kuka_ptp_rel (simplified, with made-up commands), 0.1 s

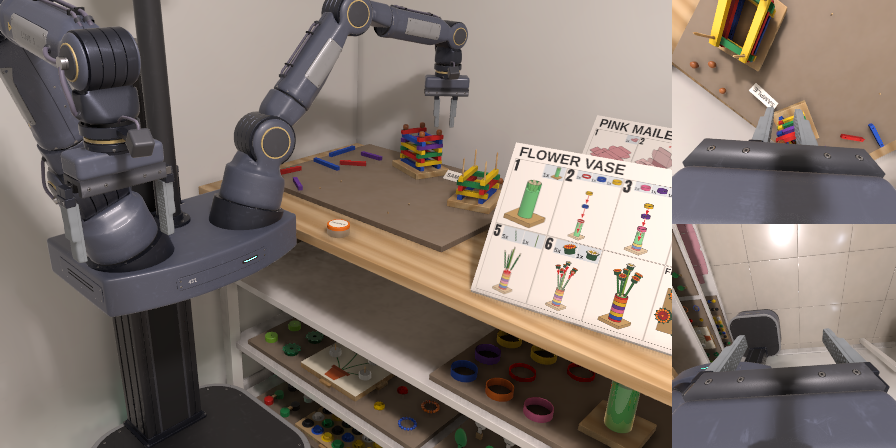R joints 4 10 2 88 -21 82 0, 428 -318 1089, 0 0 -100, 0 -100 0, 110. L joints 75 22 -2 60 -4 78 -126, 166 723 1011, 0 0 -100, -76 -65 0, 28. Torso joints 494. Base. Camera 1147 -650 1426, -65 65 -39, 70 71 0

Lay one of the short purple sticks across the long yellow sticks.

L: PTP_REL {A1 2.62, A2 -0.01, A3 -0.92, A4 -0.61, A5 1.54, A6 0.39, A7 -0.30}
